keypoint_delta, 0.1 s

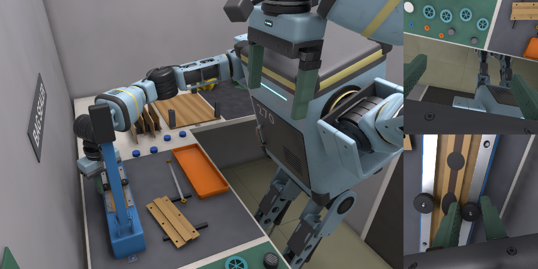R -305 606 683, 0 100 0, -67 0 -74, 27. L 110 185 416, 0 100 0, -37 0 93, 110. Base. Camera 1529, -1 53 85, 100 1 0

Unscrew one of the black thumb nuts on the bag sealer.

R494500503503500497497500502 L500500500 B500500500
